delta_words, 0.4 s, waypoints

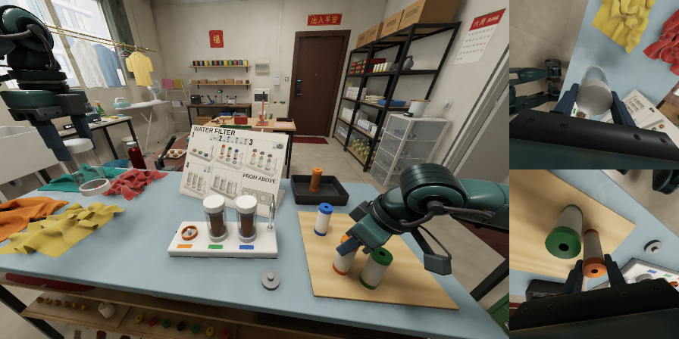R 218 338 270, -20 94 28, -81 0 -58, 37. L -395 135 355, -1 100 -1, -4 1 100, 55. Base. Head -5 28. Camera 432, 0 46 89, 100 0 0

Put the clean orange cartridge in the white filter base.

R left 28 up 28 near 4 close 37 L left 1 tipaway 0 close 10 B501500500
